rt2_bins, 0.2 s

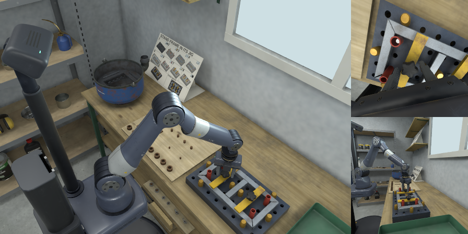R 505 -209 100, 0 0 -100, 63 -78 0, 54. Base. Camera -157 -660 1169, 46 56 -68, 78 -63 1

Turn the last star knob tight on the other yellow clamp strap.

0 128 128 146 128 128 128 37 128 128 128
